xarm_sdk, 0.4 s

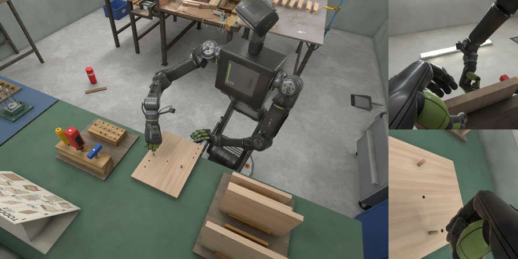R 553 -184 886, 23 -14 -96, 53 85 1, 0, tips 23 46 82, 17 51 125, 6 43 76, -10 40 66, -23 38 62. L 332 -102 794, 92 -40 4, 7 6 -100, 42, tips 15 -18 124, 20 -76 125, 4 -76 125, -12 -76 122, -27 -78 109. Base. Camera 951 303 1778, -54 -35 -77, -60 80 6
right.set_servo_cartesian([552.7, -184.1, 886.0, 179.6, 15.6, 147.9])
right.set_gripper_position(0)
right.move_thumb(22.8, 45.6, 81.9)
right.move_index(16.9, 51.3, 125.5)
right.move_middle(6.3, 43.3, 76.0)
right.move_ring(-10.1, 40.1, 66.4)
right.move_little(-22.6, 38.5, 62.1)
left.set_servo_cartesian([331.6, -101.7, 794.1, -87.9, 4.7, -113.4])
left.set_gripper_position(373)
left.move_thumb(15.2, -18.4, 123.9)
left.move_index(20.5, -75.6, 125.4)
left.move_middle(4.1, -75.5, 125.1)
left.move_ring(-12.1, -76.0, 121.8)
left.move_little(-27.3, -77.6, 109.2)
base.move(0.0, 0.0, 0.0)

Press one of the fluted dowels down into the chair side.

right.set_servo_cartesian([552.4, -187.4, 886.6, 169.9, 6.7, 140.1])
right.move_thumb(21.0, 43.8, 80.3)
right.move_index(17.4, 47.5, 124.5)
right.move_middle(6.3, 43.2, 74.5)
right.move_ring(-10.0, 40.0, 66.4)
right.move_little(-22.3, 38.7, 59.7)
left.set_servo_cartesian([331.6, -101.9, 794.0, -87.9, 4.7, -113.4])
left.set_gripper_position(371)
left.move_thumb(15.0, -18.2, 124.0)
left.move_index(20.5, -75.8, 125.3)
left.move_ring(-12.2, -76.6, 121.5)
left.move_little(-27.4, -77.6, 109.2)
base.move(-0.1, 0.0, 0.0)
